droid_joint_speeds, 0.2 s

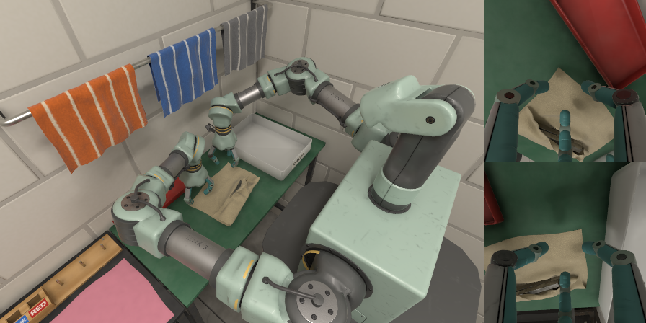R joints 101 24 -119 81 -98 80 -26, 572 -156 884, 0 0 -100, -58 -81 0, 58, tips 0 -37 147, 32 18 147, -32 18 147. L joints 90 14 -101 84 -123 93 34, 556 33 877, 11 2 -99, 98 -16 11, 56, tips 0 36 147, 31 -18 147, -31 -18 147. Torso joints 348. Base. Camera 49 362 1625, 45 -53 -72, -78 -62 -3

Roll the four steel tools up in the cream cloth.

[-0.05, -0.04, 0.03, -0.09, -0.02, 0.03, 0.61, 0.59, 0.000, 0.000, 0.000, 0.000, 0.000, 0.000, 0.000, 0.000, 0.000, -0.04, -0.02, 0.02, -0.06, -0.07, 0.00, 0.23, 0.61, 0.000, 0.000, 0.000, 0.000, 0.000, 0.000, 0.000, 0.000, 0.000, 0.000, 0.000, 0.000, 0.00]
